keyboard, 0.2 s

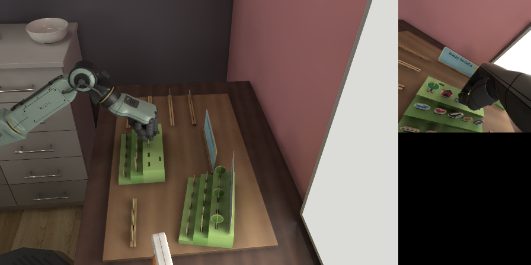R -136 697 841, 13 99 2, 99 -13 -9, 0, tips 19 48 148, 23 63 150, 8 54 76, -13 51 67. Base. Camera 797, 2 63 78, 100 -3 0

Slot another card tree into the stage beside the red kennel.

-
